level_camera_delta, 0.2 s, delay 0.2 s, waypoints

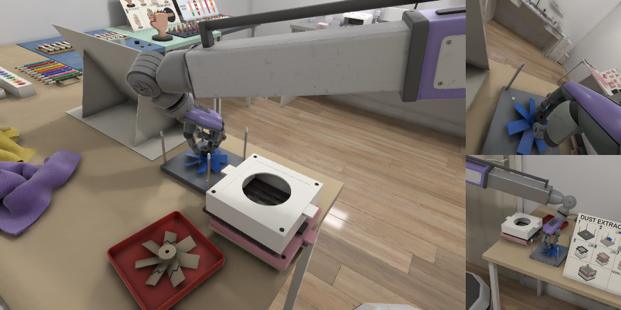R -50 394 577, 0 100 -1, 90 0 43, 20, tips 15 29 122, 24 64 123, 5 64 123, -8 29 64, -17 31 56. Base. Camera 1216, 3 58 81, 100 -5 0

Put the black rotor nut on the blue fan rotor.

R501499500500402501510t500494500i500506500m500508500r500500503l500500505 B500500500
